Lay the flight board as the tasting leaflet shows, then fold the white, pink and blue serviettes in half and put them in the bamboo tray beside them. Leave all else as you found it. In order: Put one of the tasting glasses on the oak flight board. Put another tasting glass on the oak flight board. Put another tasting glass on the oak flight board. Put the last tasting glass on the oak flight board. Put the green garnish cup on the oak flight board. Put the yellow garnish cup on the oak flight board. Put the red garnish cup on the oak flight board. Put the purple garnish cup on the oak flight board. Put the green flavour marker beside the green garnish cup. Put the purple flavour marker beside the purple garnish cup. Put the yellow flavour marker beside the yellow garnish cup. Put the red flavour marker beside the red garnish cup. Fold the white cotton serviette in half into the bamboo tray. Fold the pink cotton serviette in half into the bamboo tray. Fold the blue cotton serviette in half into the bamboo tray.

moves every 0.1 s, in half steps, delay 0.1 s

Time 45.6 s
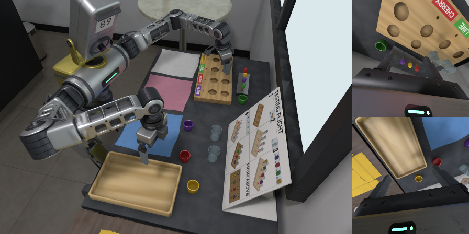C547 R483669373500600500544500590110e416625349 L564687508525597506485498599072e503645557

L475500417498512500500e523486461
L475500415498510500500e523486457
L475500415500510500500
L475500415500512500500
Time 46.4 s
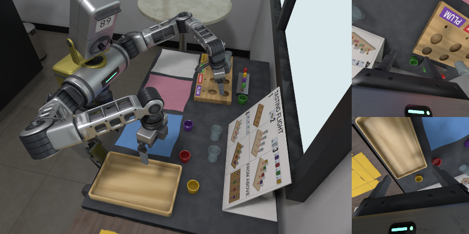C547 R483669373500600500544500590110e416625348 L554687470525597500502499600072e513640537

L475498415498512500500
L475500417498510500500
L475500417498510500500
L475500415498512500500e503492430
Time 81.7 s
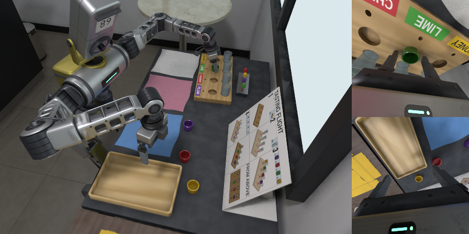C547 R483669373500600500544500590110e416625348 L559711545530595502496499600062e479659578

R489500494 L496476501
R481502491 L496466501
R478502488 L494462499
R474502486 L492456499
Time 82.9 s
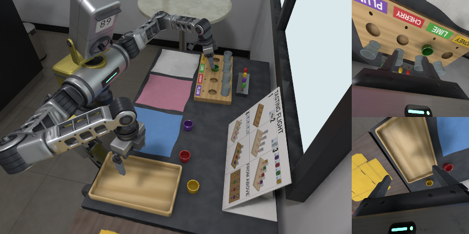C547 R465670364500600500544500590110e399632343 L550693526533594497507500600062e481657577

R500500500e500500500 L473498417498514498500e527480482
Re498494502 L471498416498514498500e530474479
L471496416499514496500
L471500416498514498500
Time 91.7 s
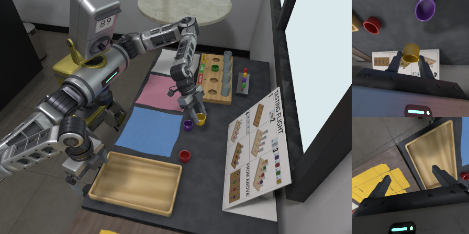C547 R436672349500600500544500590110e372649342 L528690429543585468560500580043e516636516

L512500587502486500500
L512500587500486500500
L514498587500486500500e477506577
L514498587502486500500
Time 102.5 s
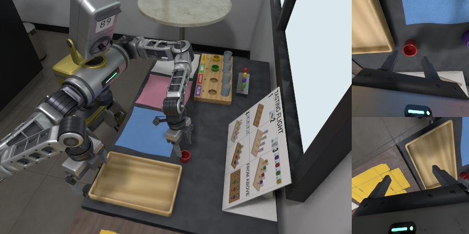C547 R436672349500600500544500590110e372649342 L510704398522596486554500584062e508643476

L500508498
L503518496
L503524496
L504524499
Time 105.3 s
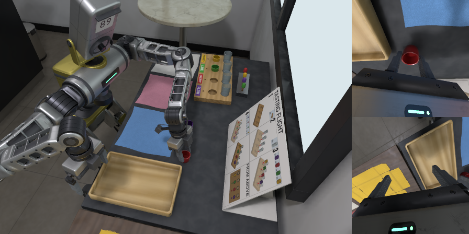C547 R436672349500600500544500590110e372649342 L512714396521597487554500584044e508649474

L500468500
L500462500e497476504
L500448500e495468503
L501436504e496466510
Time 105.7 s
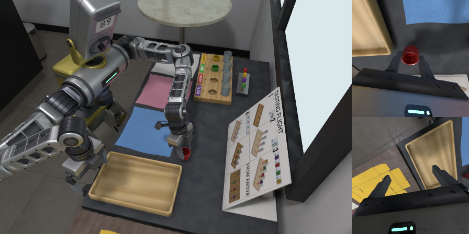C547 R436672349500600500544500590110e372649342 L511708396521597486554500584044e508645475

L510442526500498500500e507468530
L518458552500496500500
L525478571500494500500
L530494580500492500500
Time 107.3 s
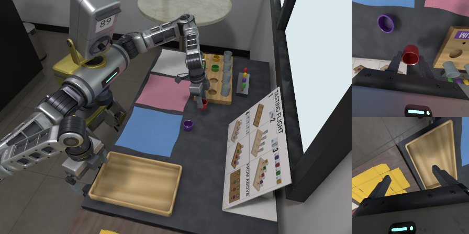C547 R436672349500600500544500590110e372649342 L533695457524597491535500594044e514640534

L529500582500492500500
L529500582502492500500
L529500582502492500500
L531500582500492498500
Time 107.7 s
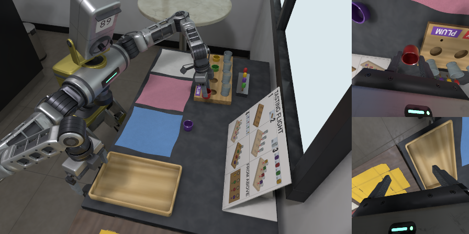C547 R436672349500600500544500590110e372649342 L540695475524597493529500596044e508643549

L531500582500490498500
L529500582500490500500
L529500582500492500500e465510541
L529500584502492500500
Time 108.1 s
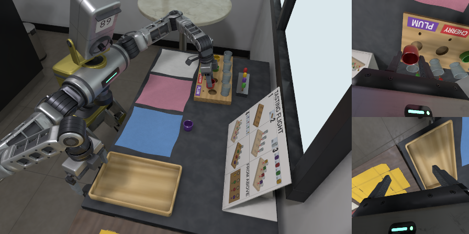C547 R436672349500600500544500590110e372649342 L547695496525597494522500598044e498649564

L529498582502492500500
L530502580500492500500
L525512571500492500500
L519522556500494500500
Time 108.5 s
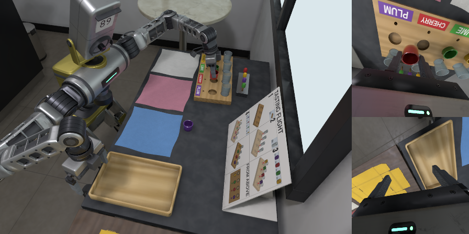C547 R436672349500600500544500590110e372649342 L553695512525597496517500599044e493652569

L513530533
L504532511
L502528502
L500524500
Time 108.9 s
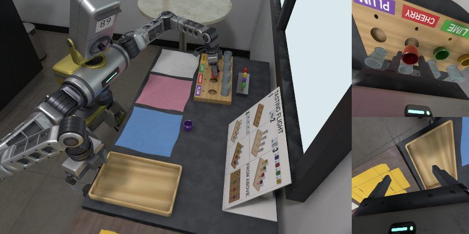C547 R436672349500600500544500590110e372649342 L556701520525597496514500599044e490654572

L500520500
L498516500
L498510498
hold
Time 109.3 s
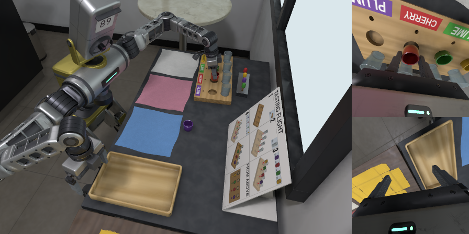C547 R436672349500600500544500590110e372649342 L556706520525597496514500599044e489655572

hold
L500498500
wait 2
L500500502
L500502502
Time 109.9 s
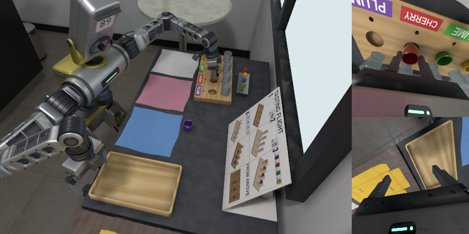C547 R436672349500600500544500590110e372649342 L555707520525597496514500599044e489655572

L500504502
hold
L500506500
L500508500
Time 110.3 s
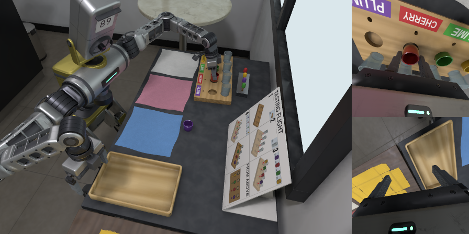C547 R436672349500600500544500590110e372649342 L555707521525597496514500599044e489655572

L500508500
L500508500
L500508500
L500510500
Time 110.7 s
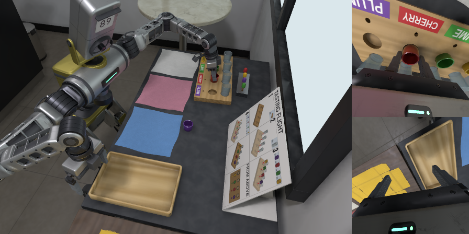C547 R436672349500600500544500590110e372649342 L555709521525597496514500599044e489656572

L500510500
L500508500
hold
hold
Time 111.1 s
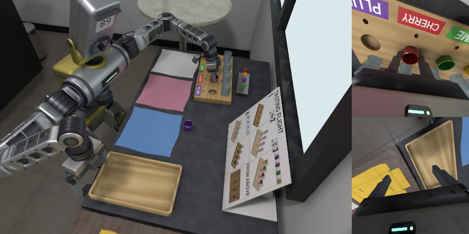C547 R436672349500600500544500590110e372649342 L555711521525597496514500599044e489656572

hold
L500500500500500500518
hold
hold
hold
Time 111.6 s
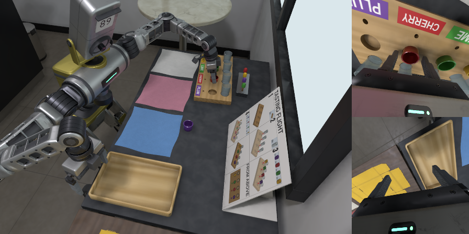C547 R436672349500600500544500590110e372649342 L555711521525597496514500599062e489656572

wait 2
L498490500
L496476499
L496464499
L494458501
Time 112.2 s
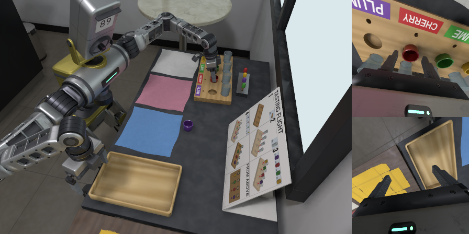C547 R436672349500600500544500590110e372649342 L555706520525597496514500599062e489655572

L492456501
L491454494
L480462470
L468472446500502500500
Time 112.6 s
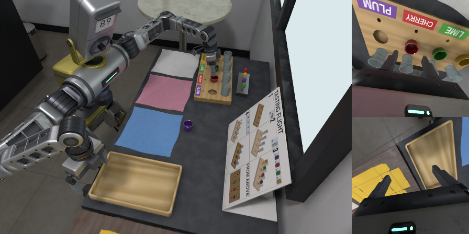C547 R436672349500600500544500590110e372649342 L553698519525597496514500599062e489655572

L463486431500504498500e522480479
L462498425500506500500
L460500421500506500500
L460502421500504500500
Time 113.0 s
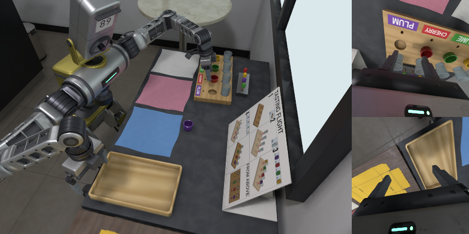C547 R436672349500600500544500590110e372649342 L545695504526597496517500598062e493651568

L460502423500504500500
L460502423500506502500
L460502421e537474449
L460502421500504500500e535470445
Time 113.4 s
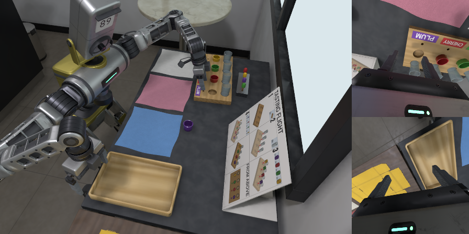C547 R436672349500600500544500590110e372649342 L536695486525597495521499598062e501647560

L460500423498506500500
L458502422498506500500
L458502420500506500500
L460502421
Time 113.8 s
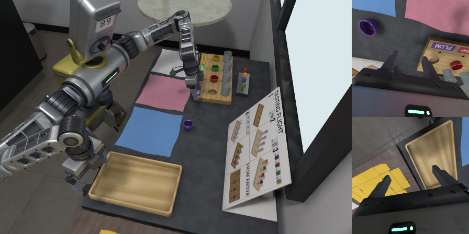C547 R436672349500600500544500590110e372649342 L526696469525597494524499597062e509642546

L460502423500504500500e523480423
L460502423498506500503e517480420
L460502421498506500500e513484419
L464508425
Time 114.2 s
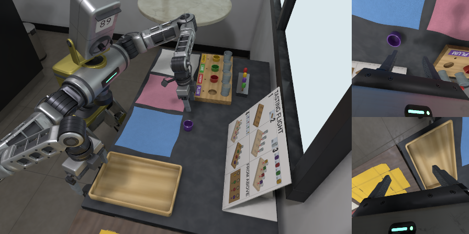C547 R436672349500600500544500590110e372649342 L516696449525596493528499596065e515636523

L477522444500504500500
L492536462
L503538482
L505526493
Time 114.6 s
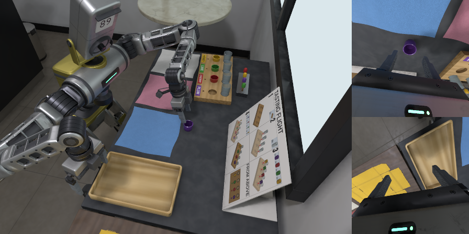C547 R436672349500600500544500590110e372649342 L514703440525596493530499595065e517639513

L504514499
L502504500
hold
hold
L502508500
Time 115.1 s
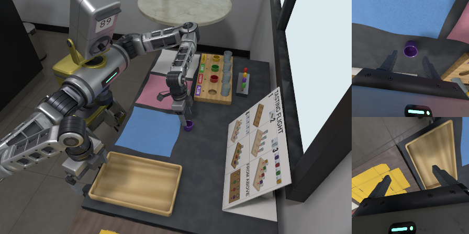C547 R436672349500600500544500590110e372649342 L514705439525596493530499595065e517640513

L504516501
L506522499500500502500
L506524499
L506524499
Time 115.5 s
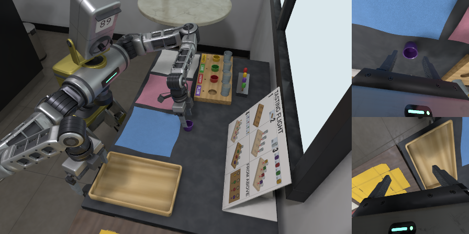C547 R436672349500600500544500590110e372649342 L515708439525597493530500595065e517642512

L506524499
L504522499
L504518501
L502510500e500498500
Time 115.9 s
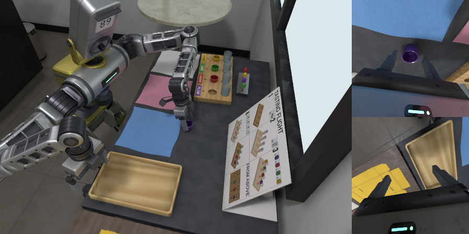C547 R436672349500600500544500590110e372649342 L516713439525597493530500595065e518645512

hold
hold
hold
L500500500500500500496
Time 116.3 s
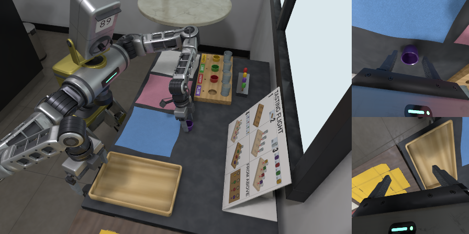C547 R436672349500600500544500590110e372649342 L516714439525597492530500595065e518645512

hold
L500500500500500500496
hold
L500500500500500500496
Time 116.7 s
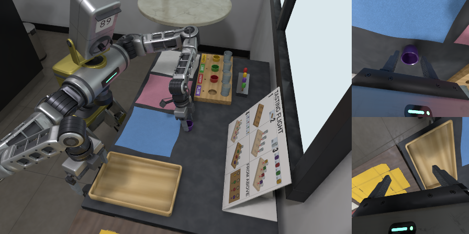C547 R436672349500600500544500590110e372649342 L516714439525597492530500595057e518645512

hold
L500500500500500500496
hold
L500500500500500500496
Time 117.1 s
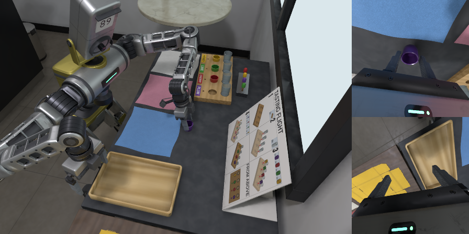C547 R436672349500600500544500590110e372649342 L516714439525597492530500595049e518645512

hold
L500500500500500500496
hold
L500500500500500500496
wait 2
L500490500
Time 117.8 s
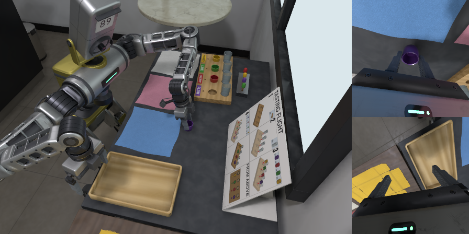C547 R436672349500600500544500590110e372649342 L516714439525597492530500595044e518645512

L500478500
L500470500
L500464500
L502450500
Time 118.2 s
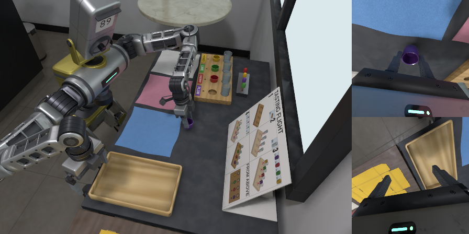C547 R436672349500600500544500590110e372649342 L516709439525597492530500595044e517642513

L503442507
L514450525
L527466545500498500500
L537484559e491496565
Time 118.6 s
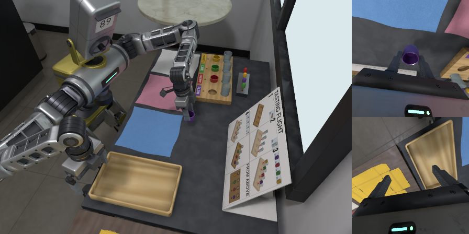C547 R436672349500600500544500590110e372649342 L518699441525597492530500595044e516638517

L540496563500498500500e489502569
L540500565500496500500e487508565
L540500565
L540500565500496500500
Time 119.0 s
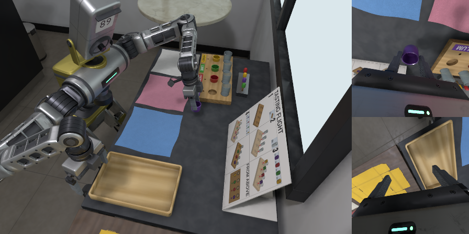C547 R436672349500600500544500590110e372649342 L526697455524597492528501596044e514639531

L540502565
L540500565500498500500
L540500565500496500500
L540500565
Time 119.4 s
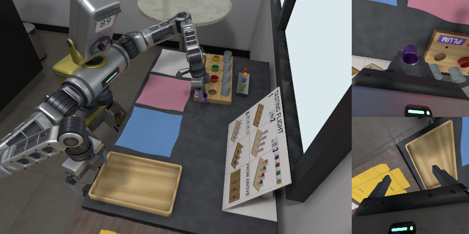C547 R436672349500600500544500590110e372649342 L535697470524597492526501596044e510643545

L540500565e475510544
L540500565502496498500e475510541
L538500563e476512537
L535508558500498500500e476514535
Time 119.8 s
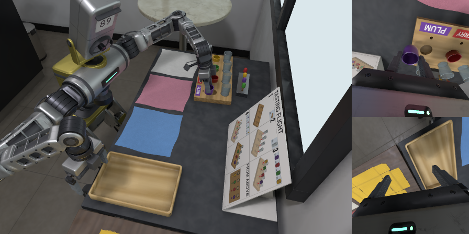C547 R436672349500600500544500590110e372649342 L544697485525597493524501597044e504646555

L532514552500498500500e482512525
L521520534500498500500
L508526513
L502526502
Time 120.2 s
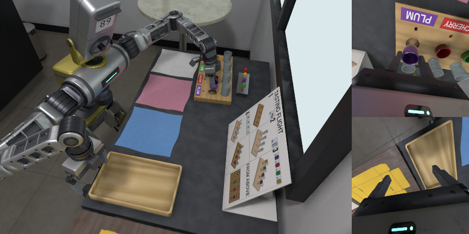C547 R436672349500600500544500590110e372649342 L551701496525597493522501597044e500649561

L500522500
L500520500
L500516498
L498508498
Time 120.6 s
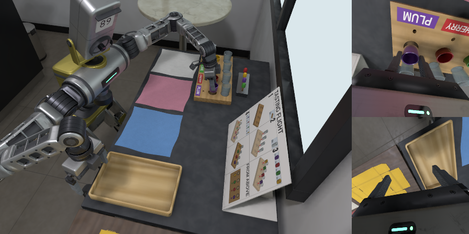C547 R436672349500600500544500590110e372649342 L551705496525597494522501597044e500650561

L498502500
hold
hold
L500502500
hold
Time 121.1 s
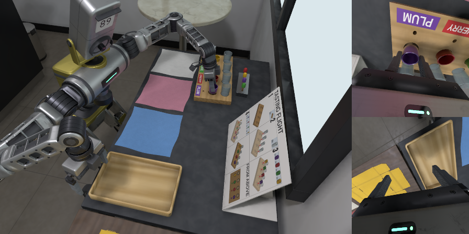C547 R436672349500600500544500590110e372649342 L551706496525597494522501597044e500651561

L500506502
L500510500
L500512500
L500512500
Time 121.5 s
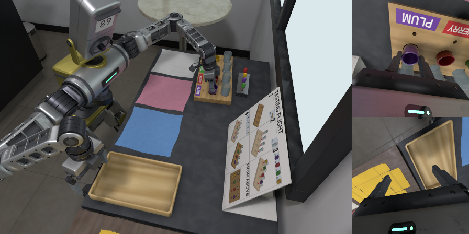C547 R436672349500600500544500590110e372649342 L551708496525597494522501597044e500651561

L500512500
L500512500
L500512500
hold
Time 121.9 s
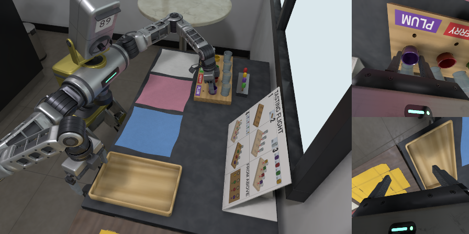C547 R436672349500600500544500590110e372649342 L550710496525597494522501598044e500652561

hold
hold
L502502500
L502500500
L502498500501500506500
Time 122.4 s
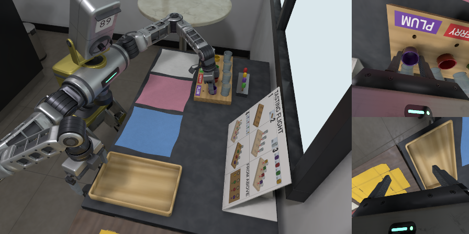C547 R436672349500600500544500590110e372649342 L550710496525597494522501597044e500652562

L502498500502500511500
L502500498504500513500
L502500498504500515500
L502502498504500515500
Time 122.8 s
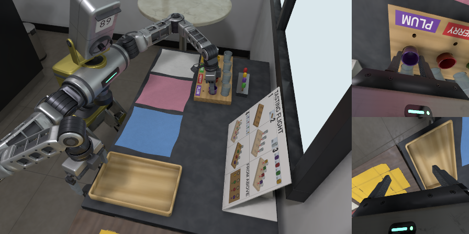C547 R436672349500600500544500590110e372649342 L550710496517599496522501598044e502651559

L500504498502500511500
L502504500501500506500
L502506500
L502508500
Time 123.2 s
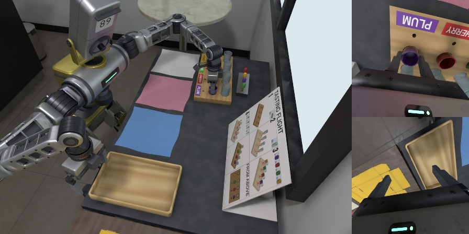C547 R436672349500600500544500590110e372649342 L550710496509600497522501598044e504651556

L502510500
L502510500
L502508500
hold
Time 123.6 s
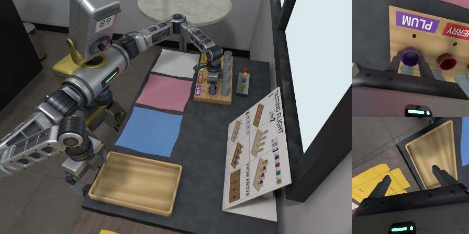C547 R436672349500600500544500590110e372649342 L550711496509600497522501598044e504651556

hold
hold
L502502500500500500506
L502498500
L502494500
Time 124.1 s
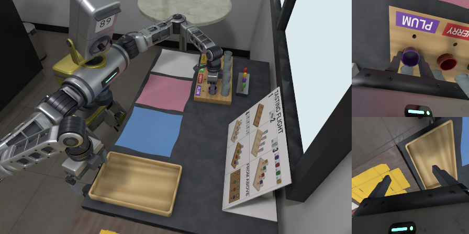C547 R436672349500600500544500590110e372649342 L550711496509600497522501597043e504651556

L500492500502500502500
L500492500503500509500
L500492500502500512500
L500492500504500513500
